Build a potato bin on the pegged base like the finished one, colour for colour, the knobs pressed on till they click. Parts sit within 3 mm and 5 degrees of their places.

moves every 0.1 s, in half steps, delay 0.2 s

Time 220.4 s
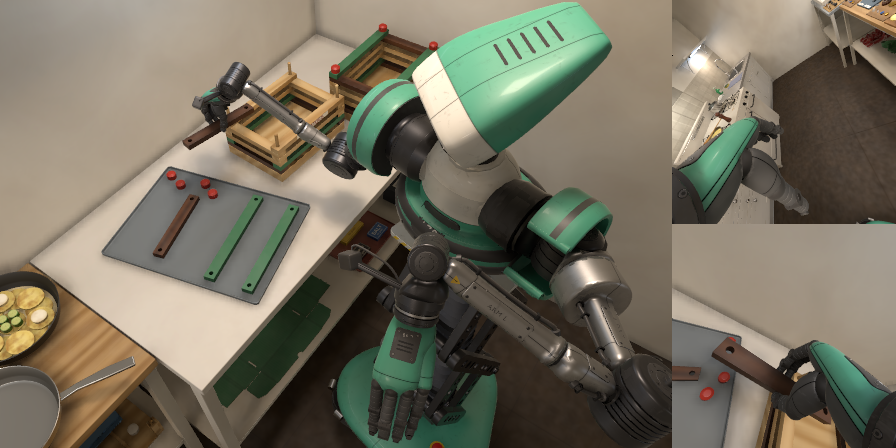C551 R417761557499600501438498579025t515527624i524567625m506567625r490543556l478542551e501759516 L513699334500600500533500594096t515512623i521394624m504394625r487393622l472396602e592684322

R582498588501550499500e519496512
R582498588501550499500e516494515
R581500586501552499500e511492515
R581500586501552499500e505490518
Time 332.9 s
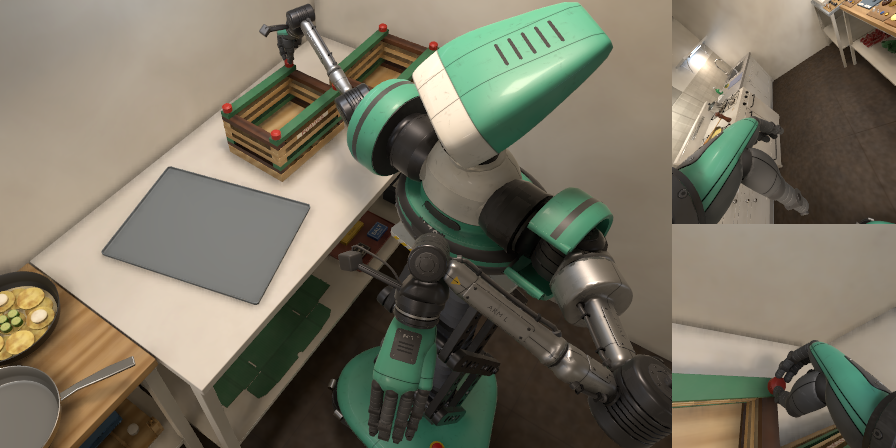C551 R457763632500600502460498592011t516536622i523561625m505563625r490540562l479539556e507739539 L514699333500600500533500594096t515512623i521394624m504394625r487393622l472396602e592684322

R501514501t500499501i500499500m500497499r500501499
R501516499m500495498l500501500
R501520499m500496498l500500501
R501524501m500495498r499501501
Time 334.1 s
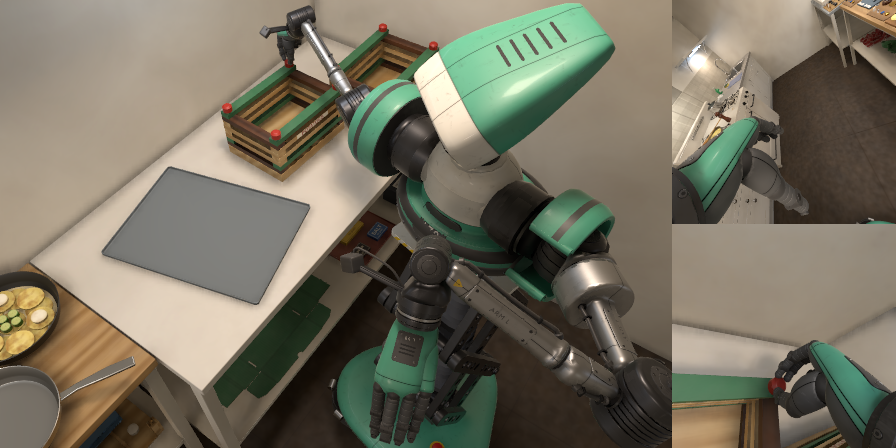C551 R456764632499600504460496592014t515533622i524560625m506564625r490541561l479540555e507739538 L514699333500600500533500594096t515512623i521394624m504394625r487393622l472396602e592684322

R503518500t500501500i500499500m500499500
R501506501t500499500i500501500m500501500
R501504501t500498500i500501500
Rt500497500i500502500m500502500
R501510499t500497500i500503500m500503500
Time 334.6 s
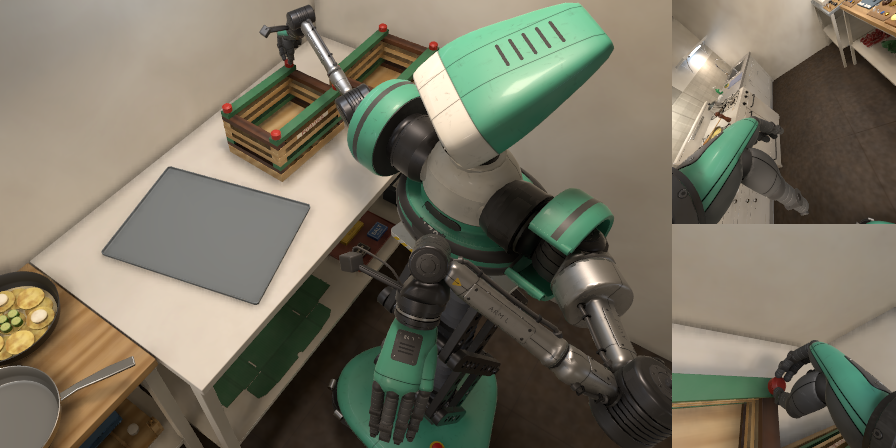C551 R456764632499600503460497592014t515533622i524561625m506564625r490541561l479540555e507739538 L514699333500600500533500594096t515512623i521394624m504394625r487393622l472396602e592684322

R501516499t500494501i500508500m500506500r500500501l500500501
Rt500491501i500510500m500506500r500500502l500500502
R501510501t501490502i499509501m500505501
Rt500495502i499505501m500502501r500500502l500500502
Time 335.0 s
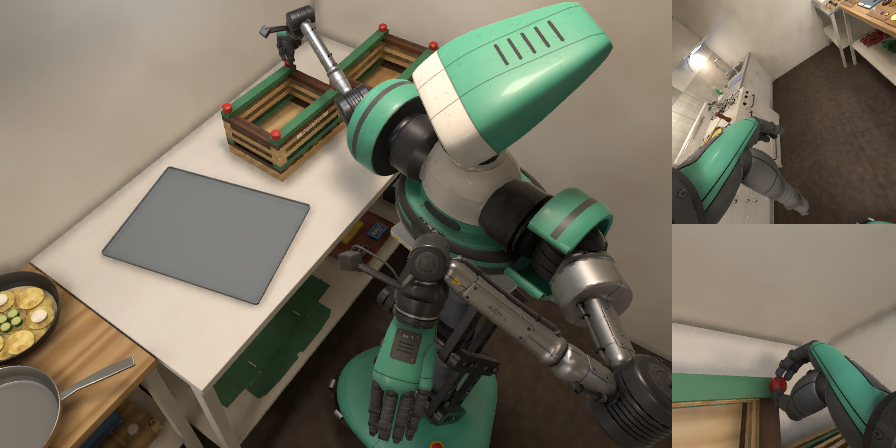C551 R457765632500600502460498592025t515528623i524567625m506569625r490541561l478540555e507739538 L514699333500600500533500594096t515512623i521394624m504394625r487393622l472396602e592684322

Rt500499501i500500501r500500502l500500502
Rt500504500i500497500m500497500r500499503l501499503
R501500499t500507500i500491500m500494500r500499503
R500502500i500494500
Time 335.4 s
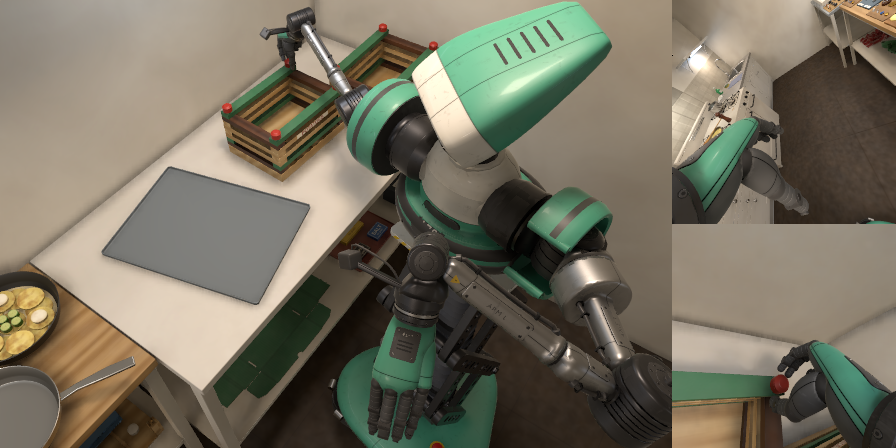C551 R457766632500600502460498592036t515522625i524573626m506572626r490541564l478540558e507739538 L513699334500600500533500594096t515512623i521394624m504394625r487393622l472396602e592684322

R500504500t500505500i500494500m500495500
hold
Rt500505499i500496499m500497499r500500499l500500499
Rt501511497i499494498m500495498r500500497l500500497
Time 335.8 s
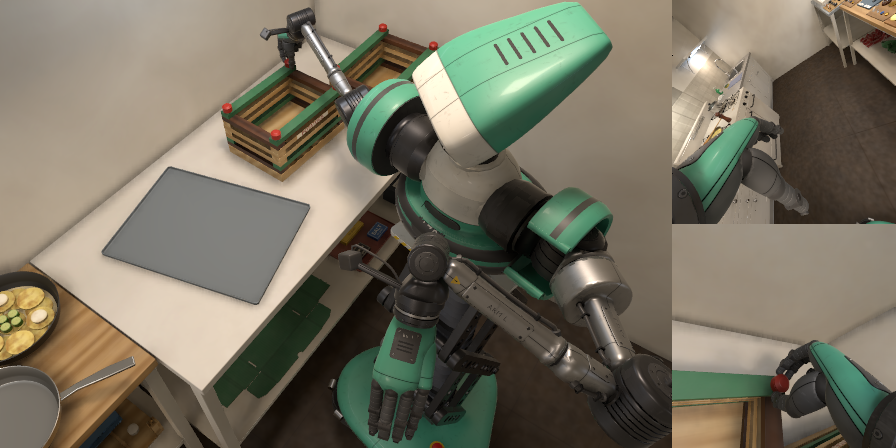C551 R457767632500600502460498592023t515528625i524566626m506566626r490540566l479539560e507740538 L513699334500600500533500594096t515512623i521394624m504394625r487393622l472396602e592684322

R500496500t502516495i499491497m500492497
R500494500r500500497
Rt501516495i499490497m500491496r500500497l501501497
Rm500491497
Ri498491498r500500497
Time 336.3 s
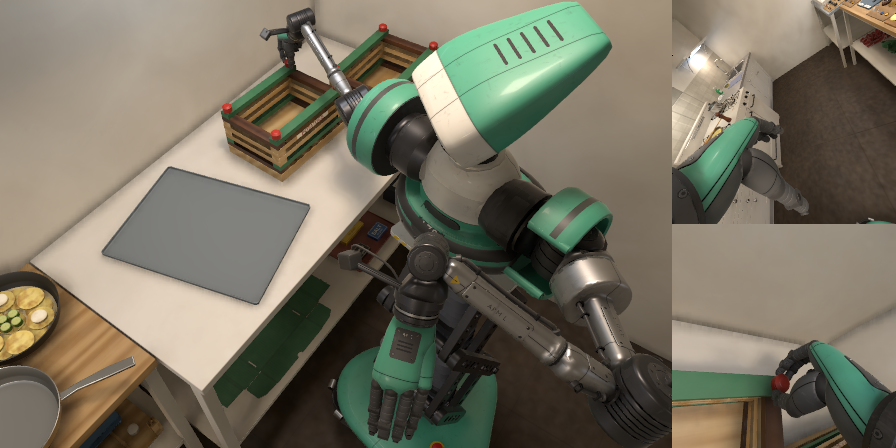C551 R457767632500600502460498592020t515530624i524564625m506565625r490540563l479539557e507739538 L513699334500600500533500594096t515512623i521394624m504394625r487393622l472396602e592684322

Rr500501497l500500498
Rt501512496i499494498m500494497r500500498
R501496499t500504499i500498499m500498499r500500501l501500500
R501500499t500499500i501500500m500501500l500500501
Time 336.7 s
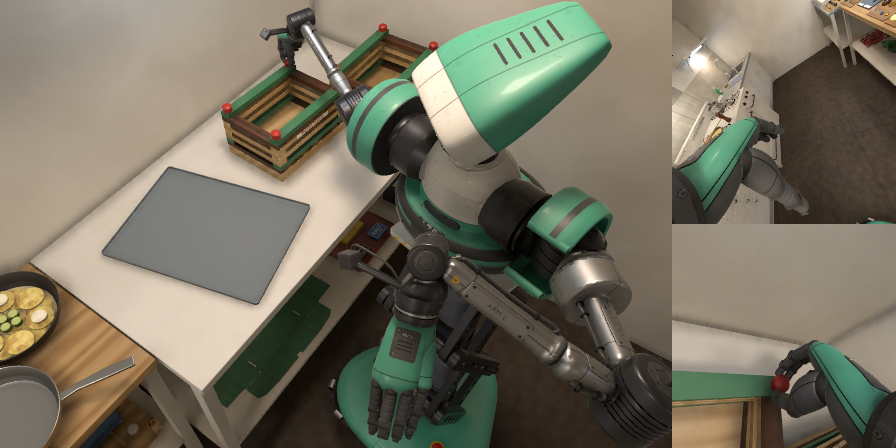C551 R457767632500600502460498592019t515530624i524564626m506565625r490541559l479540554e507739538 L513699334500600500533500594096t515512623i521394624m504394625r487393622l472396602e592684322

Rt500499500i500501500m500501500
Rt500499500i500502500m500502500l500500501
Rt500498500i500503500m500502500
Rt500495500i500506500m500506500r500500501l501500501
R500500500t500494500i499506500r500500502l500500502
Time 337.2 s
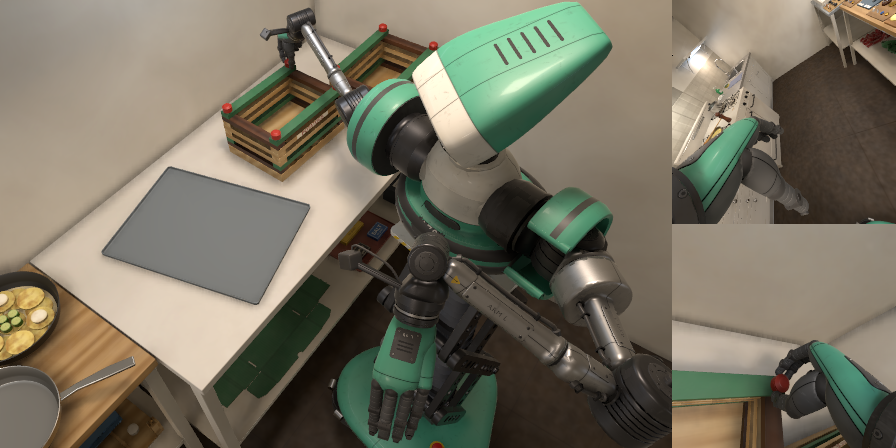C551 R457767632500600502460498592023t515528624i525566626m506567625r490540561l478540555e507740538 L514699334500600500533500594096t515512623i521394624m504394625r487393622l472396602e592684322

hold
Rr500500502
R500492500t500497500i500503500m500502500r500500502l500500502
R501474499t500492500i500508500m500508500r500500502
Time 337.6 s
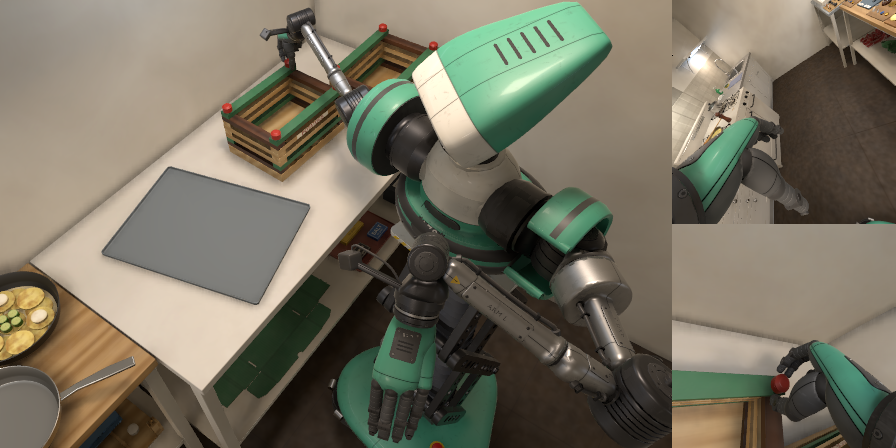C551 R457767632500600502460498592035t515522624i524572626m506573626r490540563l478540557e507739538 L513699334500600500533500594096t515512623i521394624m504394625r487393622l472396602e592684322

R502454491500498500500t500486500i500513500m500513500r500500502
R507438474500494500500t500483500i500516500m500516500r500500502l500500501
R516436455499490499500t500484500i500515500m500515500
R524448435499486499500
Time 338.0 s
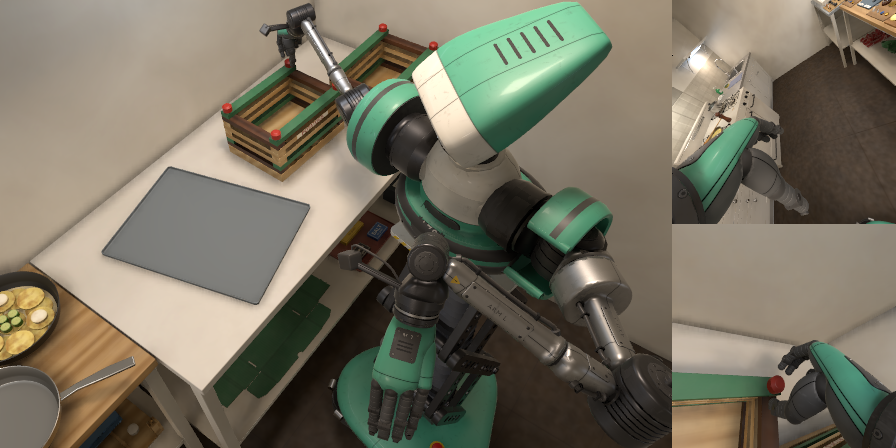C551 R457760631500600502459498591055t515512624i524582626m507582626r490540565l478540558e508739538 L513699334500600500533500594096t515512623i521394624m504394625r487393622l472396602e592684322

R527460422499482501500l501499501
R527466416499480501500
R528468415499480499500
R528468415499480499500
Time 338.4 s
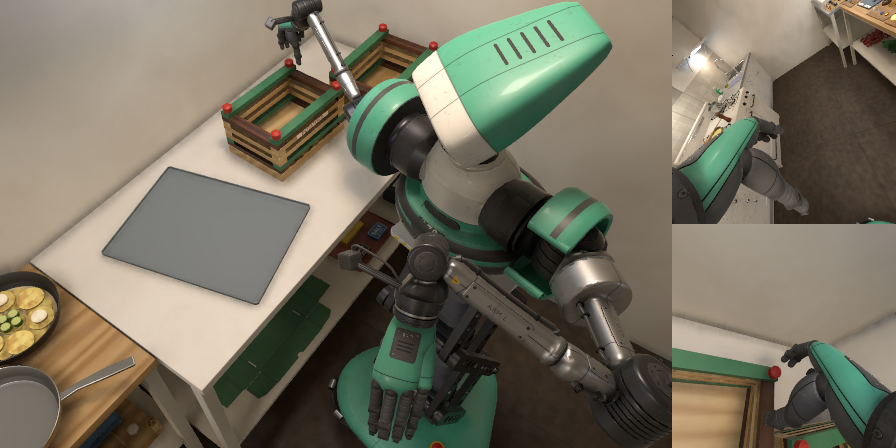C551 R462749616499600502450497586080t515499624i524594626m507594626r490540566l479539559e515746534 L514699334500600500533500594096t515512623i521394624m504394625r487393622l472396602e592684322

R527468416497480500500
R528468418496480499500
R526472424496482499500
R520478442497486500500e522508490
